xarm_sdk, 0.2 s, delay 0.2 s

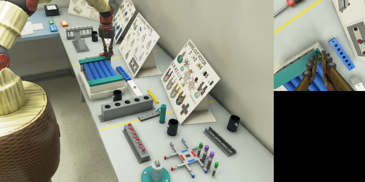R 576 538 124, 1 0 -100, 88 -48 1, 12. Base. Camera 205 -851 886, 31 75 -59, 93 -36 3
arm.set_servo_cartesian([575.6, 537.7, 124.3, 179.6, -0.2, 61.0])
arm.set_gripper_position(80)
base.move(0.0, 0.0, 0.0)

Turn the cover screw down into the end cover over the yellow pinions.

arm.set_servo_cartesian([575.7, 535.8, 139.7, 179.7, -0.1, 61.9])
base.move(0.0, 0.1, 0.0)
